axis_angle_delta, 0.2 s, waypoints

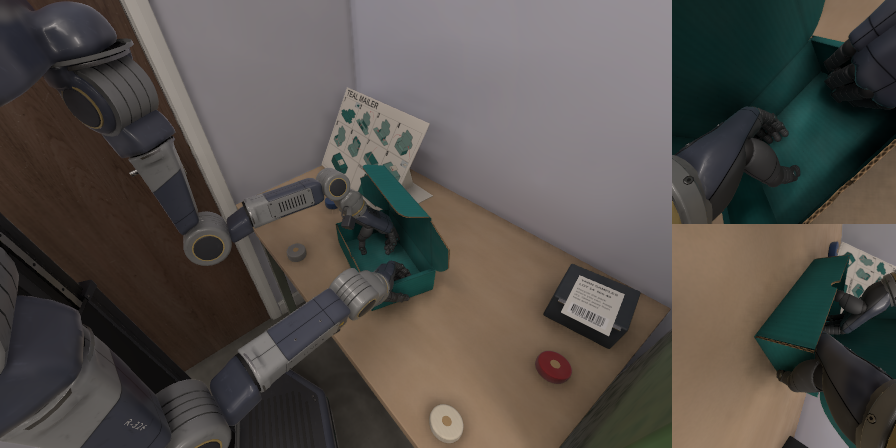R 509 33 21, 68 -13 -72, 1 98 -17, 4, tips 14 47 123, 19 66 123, 4 66 124, -13 65 121, -27 67 109. L 496 197 20, -10 -3 -99, -98 16 10, 49, tips 15 -13 125, 21 -77 125, 4 -77 124, -13 -81 121, -28 -83 109. Base. Camera 330 -367 649, 9 74 -66, 97 -22 -12

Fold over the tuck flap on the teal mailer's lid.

right position: -0.2 -0.1 -0.9; rotation: 0.27 0.91 0.31 3.2; gripper: 0.2; thumb: 0.0 -0.1 0.0; index: 0.0 0.1 0.0; middle: 0.0 0.1 0.0; ring: 0.0 0.1 0.0; little: 0.0 0.0 0.0
left position: -0.5 0.2 -1.3; rotation: 0.15 0.99 -0.09 2.4; gripper: 5.6; thumb: 0.0 0.0 0.0; index: 0.0 -0.7 0.1; middle: 0.0 -0.8 0.3; ring: 0.0 0.0 0.0; little: 0.0 0.1 0.0
base: 0.0 0.0 0.0
